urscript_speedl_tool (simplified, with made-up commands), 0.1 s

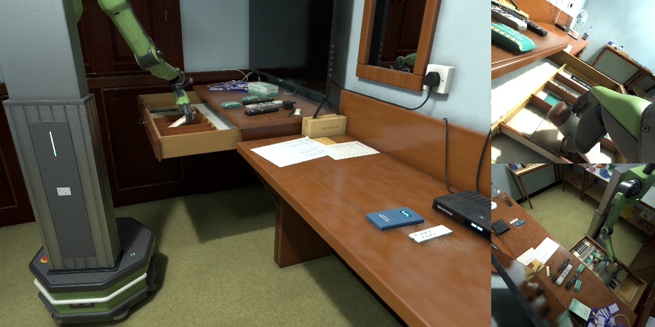R -291 474 1687, 8 100 3, 35 0 -94, 37, tips 16 20 124, 24 70 125, 7 73 125, -10 43 56. Base. Camera 1226, 0 39 92, 100 0 0

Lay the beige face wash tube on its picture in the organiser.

speedl(in_tool([-0.004, 0.002, 0.039, -0.03, -0.08, 0.00]), a=5)
rq_move(196)
set_thumb([0.000, 0.000, 0.000])
set_index([0.000, 0.000, 0.000])
set_middle([0.000, 0.000, 0.000])
set_ring([0.000, 0.000, 0.000])
set_base([0.000, 0.000, 0.00])
